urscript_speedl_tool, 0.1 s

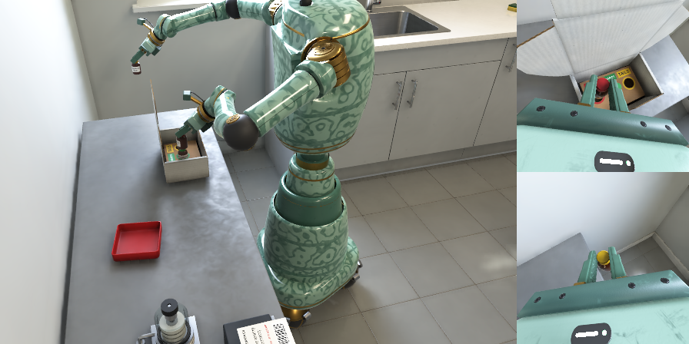R -514 710 1798, -74 67 3, 4 0 100, 22. L -259 774 1311, -71 67 22, 30 1 95, 22. Base. Camera 1705, 0 58 81, 100 0 0

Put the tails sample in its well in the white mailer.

speedl(in_tool([0.000, 0.000, 0.000, 0.00, 0.00, 0.00]), a=5) # right
rq_move(255) # right
speedl(in_tool([-0.044, 0.004, 0.045, 0.00, 0.00, 0.00]), a=5) # left
rq_move(255) # left
set_base([0.000, 0.000, 0.00])
